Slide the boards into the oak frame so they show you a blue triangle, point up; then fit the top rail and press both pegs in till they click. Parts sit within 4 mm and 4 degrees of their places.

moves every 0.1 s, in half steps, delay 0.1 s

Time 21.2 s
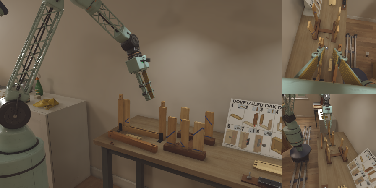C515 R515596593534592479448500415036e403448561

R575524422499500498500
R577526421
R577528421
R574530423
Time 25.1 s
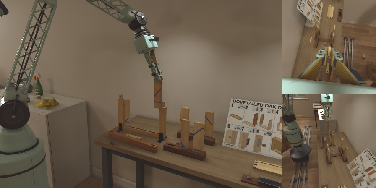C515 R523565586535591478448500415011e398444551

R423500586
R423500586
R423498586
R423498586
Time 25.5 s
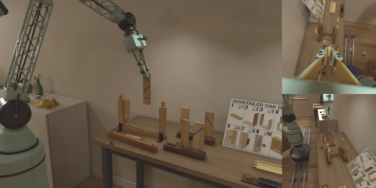C515 R505564607535591478448500415011e388442557

R423496586
R429494580
R436494570
R451496553
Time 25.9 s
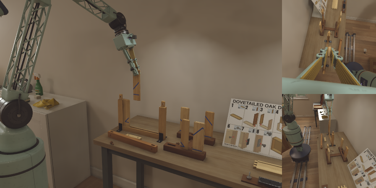C515 R490562623535591478448500415011e383442562

R469500536
R484506518
R493510507
R498508501
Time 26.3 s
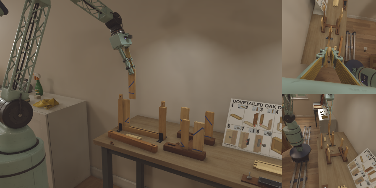C515 R485563628534592479448500415011e382443564

R500506500
R500504500
hold
hold
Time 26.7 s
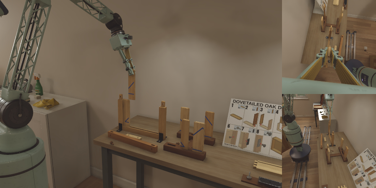C515 R485564628534592479448500415011e382443564

R500506500
R498516501
R498526501
R500534500
R500554500
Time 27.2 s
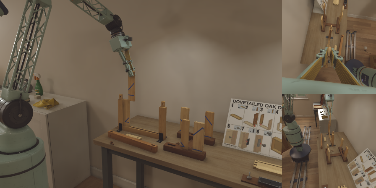C515 R485568628534592479448500415011e384443566

R500576500
R498590501
R498594501
R498596501
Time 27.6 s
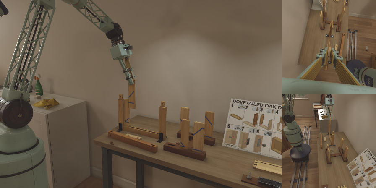C515 R485582628534592479448500415011e387446570

R498598501
R497592499
R497586499
R498568501
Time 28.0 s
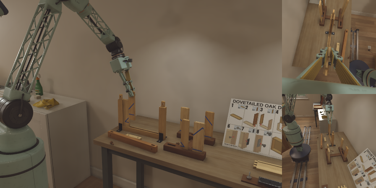C515 R485602628535591478448500415011e394451578

R498550501
R498534501
R496524501
R496512501
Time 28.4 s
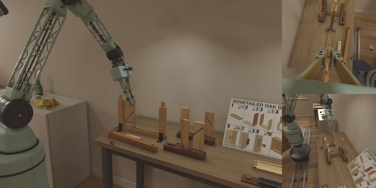C515 R485615628534592479448500415011e400455583

hold
hold
R498504501501500502525
hold
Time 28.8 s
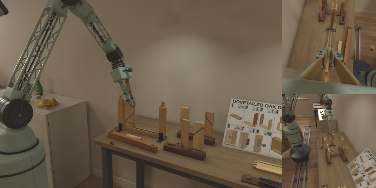C515 R485615628534592479448500415011e400455583

hold
hold
R500498500
hold
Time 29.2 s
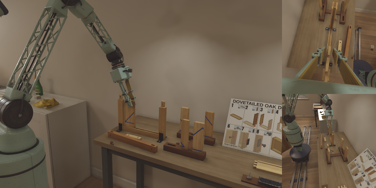C515 R484616628534592480448500415036e400455583

R500490500
R500476500
R503452498
R509426496
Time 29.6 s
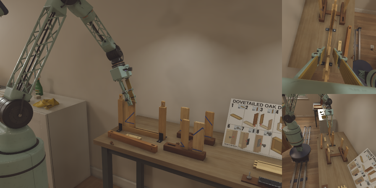C515 R485613628534592480448500415036e399454582

R531420486497500499500
R560434471
R587454458
R595464447
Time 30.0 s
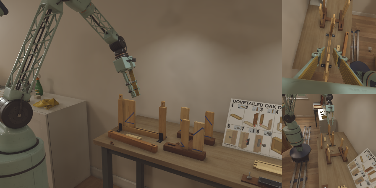C515 R493598624534592479448500414036e396450575

R597474444
R596480439
R596482435498500494500
R592488432
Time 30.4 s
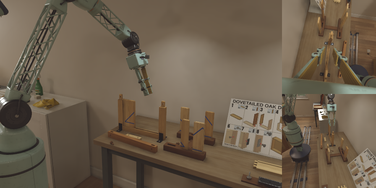C515 R516592610533592479448499415036e407452568

R590494429
R590500426
R585504423
R584506421
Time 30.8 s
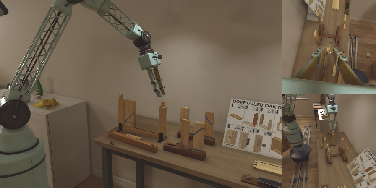C515 R532591597533592479448500415036e414454564

R582512418
R579516417
R575518415498500494500
R572522414
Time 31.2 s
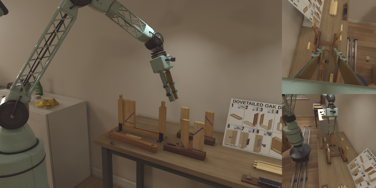C515 R549593580533592479448500415036e424458558

R570526411497500495500
R568530412
R567532411
R563534408
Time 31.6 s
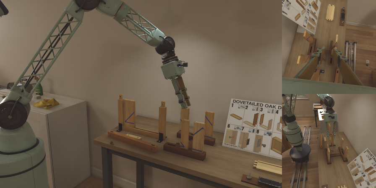C515 R563599562534592479448499415036e434463551

R560542413498500494500
R551554422
R536564446
R518574473
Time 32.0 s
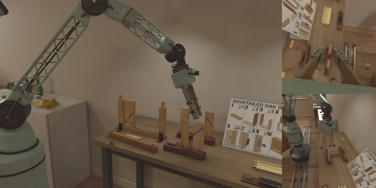C515 R576610544535591479448500415036e447471543

R505568494
R500550500
R498528501
R498510501
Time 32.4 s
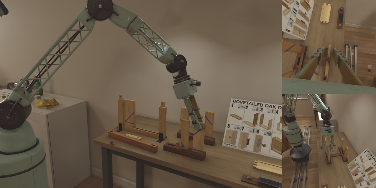C515 R576620543536591478448500415036e451474543

hold
hold
hold
R500500500500500500464
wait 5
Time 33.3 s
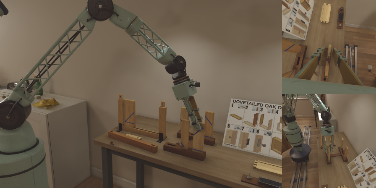C515 R576621543536590478448500415034e452475544

hold
hold
hold
hold
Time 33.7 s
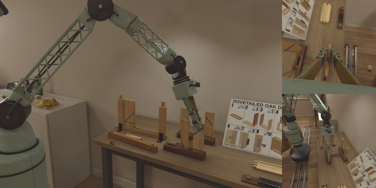C515 R576621543536590478448500415011e452475544

R500492500
R500478500
R500454500
R500434500
R499414498
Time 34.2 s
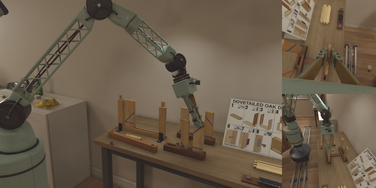C515 R576616543537590478448500415011e450473543

R499400498
R498388501
R498386504
R496388505
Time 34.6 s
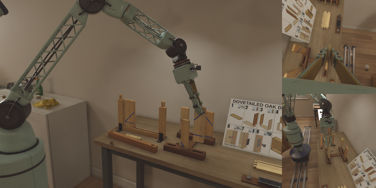C515 R576593543537591478448500415011e439464541

R493388507
R489390515
R480394524
R462420540
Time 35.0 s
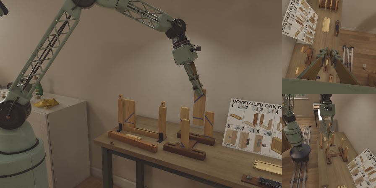C515 R574572545536591478448501415011e433460541

R441462562
R426492577
R420502581
R417500581
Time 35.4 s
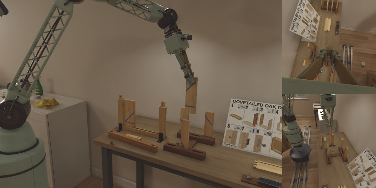C515 R561562559538590477448500415011e418452546

R417502581
R419502580
R418500578
R419500577
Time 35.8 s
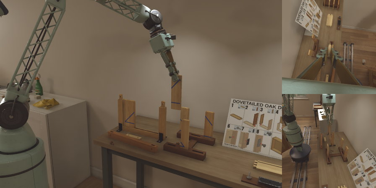C515 R546562573538589477448500415011e410449550

R419500580
R419502580
R418500578
R418500578
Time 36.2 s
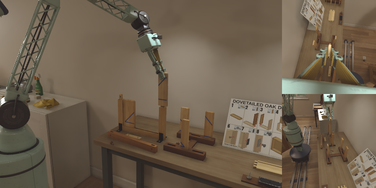C515 R526562592538590477448500415011e397445555

R419502580
R419502580
R418500578
R424500573
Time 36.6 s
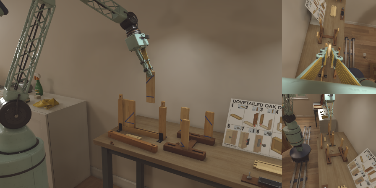C515 R511562606538590477448500415011e391444559

R433502565
R450502551
R466504533
R484506518
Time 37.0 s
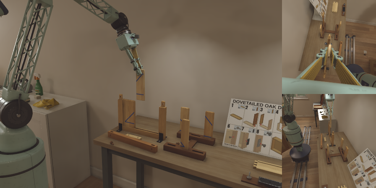C515 R497562620538590477448500415011e386443563

R494508509
R499508503
R500506500
R500504500
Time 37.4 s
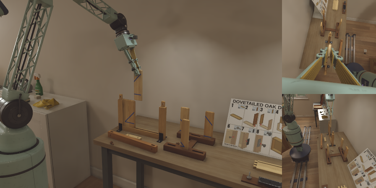C515 R495564622537590478448500415011e386443564

hold
hold
hold
R500506500
R498516501
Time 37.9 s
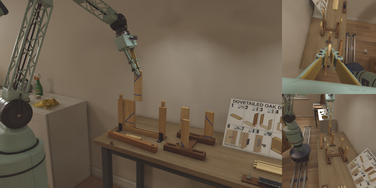C515 R495564622536590478448500415011e386443564

R498526501
R498536501
R500556500
R500576500
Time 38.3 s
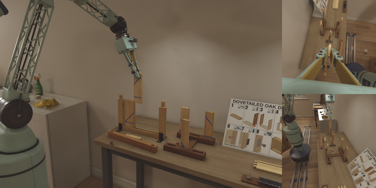C515 R495569622537590478448500415011e387444565

R500590500
R498594501
R498596501
R496596501
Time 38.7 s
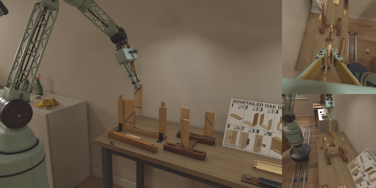C515 R495587622537590477448500415011e393448571

R498592501
R498584501
R498566501
R496550501
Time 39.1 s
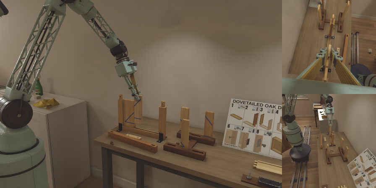C515 R495607622537590477448500415011e400453579

R496534501
R497524502
R497512502
hold
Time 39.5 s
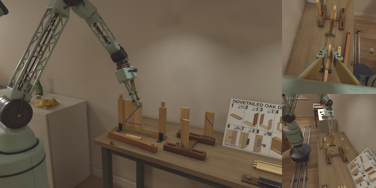C515 R494615622537590478448500415011e404456582

hold
R497502502501500502525
hold
hold
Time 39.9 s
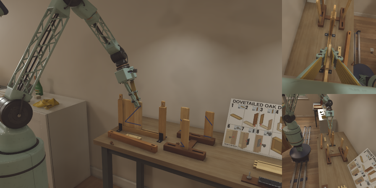C515 R494616622537590478448500415018e404456582

hold
hold
hold
R500490500
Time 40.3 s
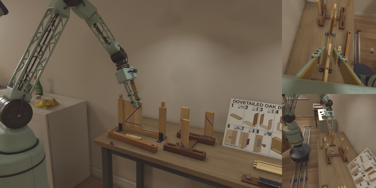C515 R494616622536590478448500415036e404456582

R500476500
R503450498
R511426495
R531418486
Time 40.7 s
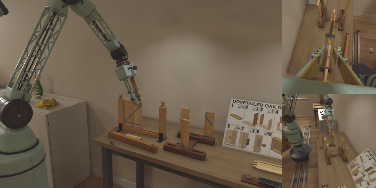C515 R495609622537590478448501415036e402454580

R561432473
R589454464497500499500
R601466460
R604474458
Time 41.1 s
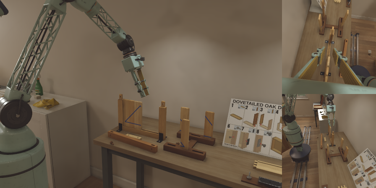C515 R511594616536591478448500415036e404452572

R608480456
R609486457
R608490460498500494500
R610496459
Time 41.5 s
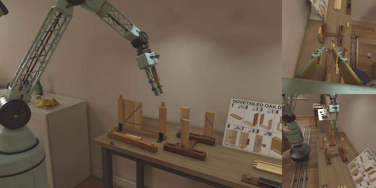C515 R533591607535591478448499415036e416457569

R611500461
R611506461
R611512463
R611518463
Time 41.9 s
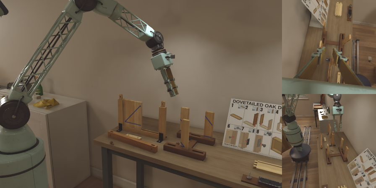C515 R553591600535591478448499415036e427463568

R612522465
R610528466497500492500
R608532467
R608538470
